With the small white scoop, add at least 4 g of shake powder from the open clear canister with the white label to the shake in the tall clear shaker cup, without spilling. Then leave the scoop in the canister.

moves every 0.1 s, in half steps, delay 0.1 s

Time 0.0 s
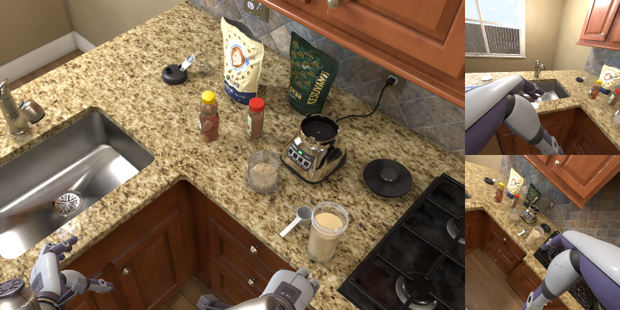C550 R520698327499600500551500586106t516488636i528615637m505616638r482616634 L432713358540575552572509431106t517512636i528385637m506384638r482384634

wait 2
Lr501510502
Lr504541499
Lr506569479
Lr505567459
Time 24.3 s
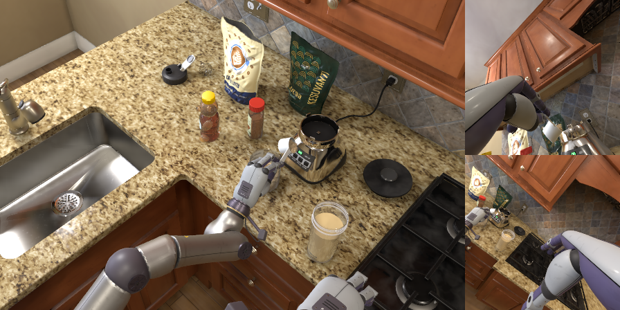C550 R538681318515598512565481573106t516488636i528615637m505616638r482616634 L534749451561523576495597474000t510451635i523446637m505442639r489472571

hold
hold
hold
hold
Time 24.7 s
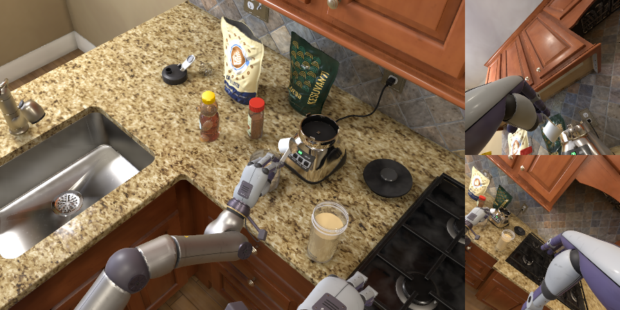C550 R538681318515598512565481573106t516488636i528615637m505616638r482616634 L534749451561523576495597474000t510451635i523446637m505442639r489472571

hold
hold
hold
hold
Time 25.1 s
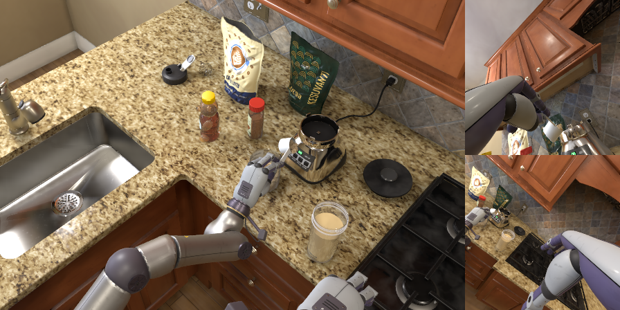C550 R538681318515598512565481573106t516488636i528615637m506616638r482616634 L534749451561523576495597474000t510451635i523447637m505442639r489472571

hold
hold
hold
hold
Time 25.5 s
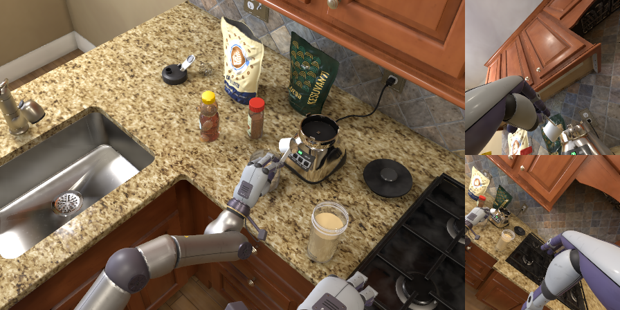C550 R538681318515598512565481573106t516488636i528615637m506616638r482616634 L534749451561523576495597474000t510451635i523447637m505442639r489472571

hold
hold
hold
hold
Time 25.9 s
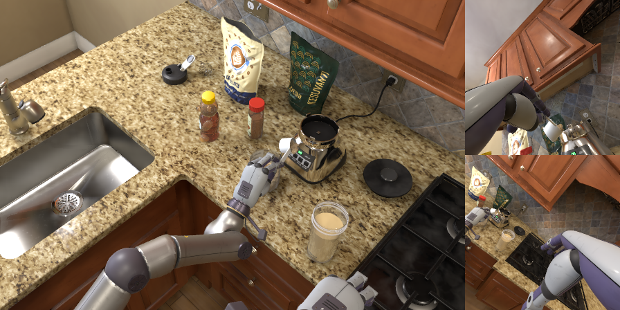C550 R538681318515598512565481573106t516488636i528615637m505616638r482616634 L534749451561523576495597474000t510451635i523447637m506442639r489472571

hold
hold
hold
hold
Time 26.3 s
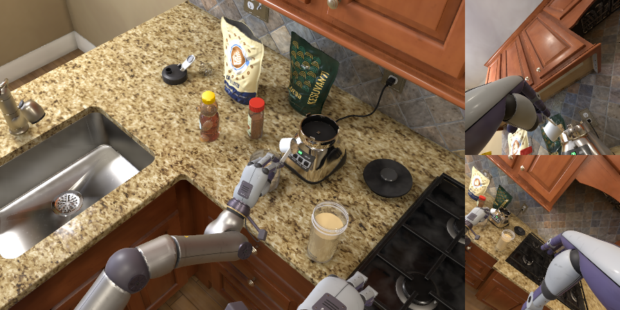C550 R538681318515598512565481573106t516488636i528615637m505616638r482616634 L534749451561523576495597474000t509451635i523447637m506442639r489472571

L499498499495496488500
L496498498488494475500
L493498498486494472500
L486498499486492472500
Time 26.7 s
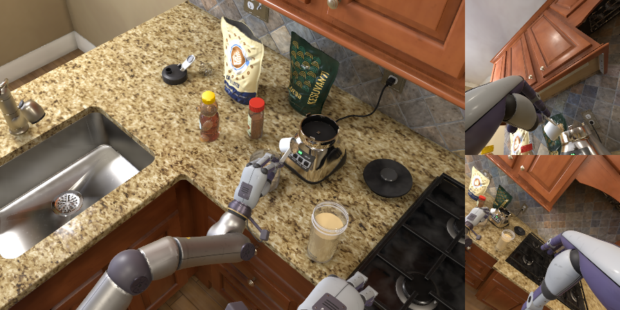C550 R538681318515598512565481573106t516488636i528615637m505616638r482616634 L534749451562521576504595470000t509451635i522448637m505442639r489472571

L483500496486492472500
L482502498486492470500
L477502499486492470500
L475504499486492472500
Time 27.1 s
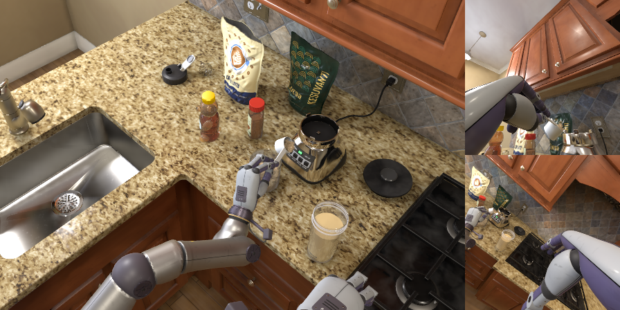C550 R538681318515598512565481573106t516488636i528615637m505616638r482616634 L529749450561515578529587460000t509451635i522448636m505442639r489472571

L475504499486492472500
L476506498486492472500
L475506499487492471500
L476506498487492471500
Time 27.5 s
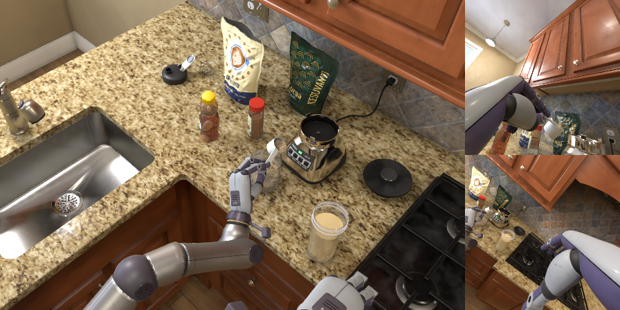C550 R538681318515598512565481573106t516488636i528615637m506616638r482616634 L524750450559511580549574453000t509451635i522448636m505442639r489472571

L477508499486492472500
L480508499486492472500
L483508499486492472500
L487508498484492471500
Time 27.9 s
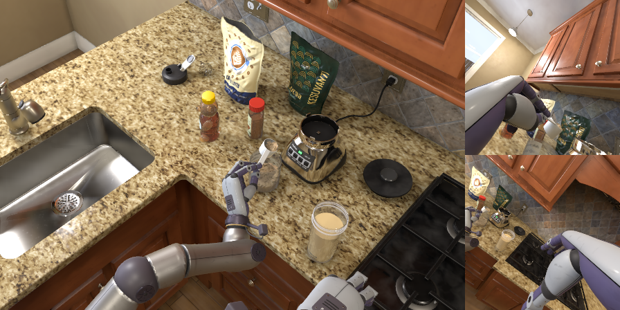C550 R538681318515598512565481573106t516488636i528615637m506616638r482616634 L519751450556506582566556450000t509451635i522448636m505442639r489472571

L493506498484492471500
L497508497487492474500
L499506499492496486500
hold
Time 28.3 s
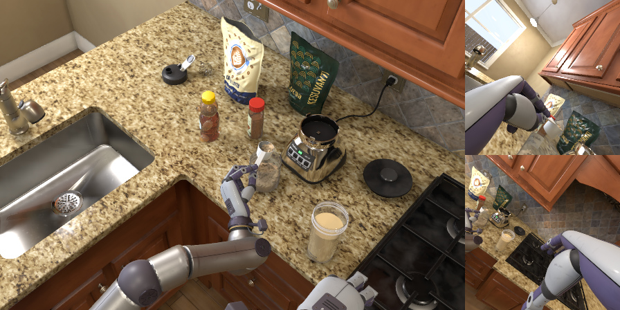C550 R538681318515598512565481573106t516488636i528615637m506616638r482616634 L517753449553504585579536450000t509451635i522448636m506442639r489472571

hold
hold
hold
hold
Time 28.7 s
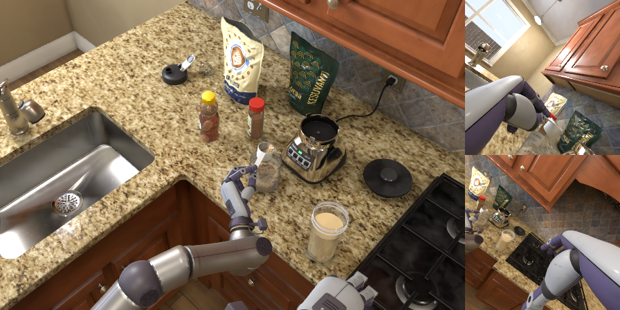C550 R538681318515598512565481573106t516488636i528615637m505616638r482616634 L517753449553504585579535449000t509451635i522448636m505442639r489472571

hold
hold
hold
hold
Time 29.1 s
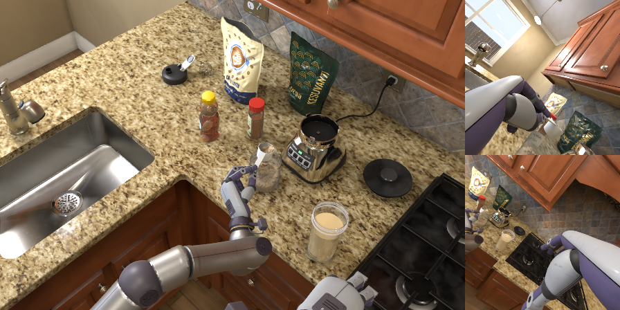C550 R538681318515598512565481573106t516488636i528615637m506616638r482616634 L517753449553504585579535449000t509451635i522449636m506442639r489472571

hold
hold
hold
hold
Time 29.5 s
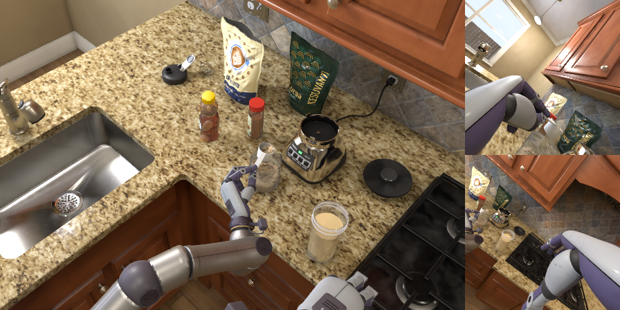C550 R538681318515598512565481573106t516488636i528615637m506616638r482616634 L517753449553504585579535449000t509451635i522449636m506442639r489472571

hold
hold
hold
hold
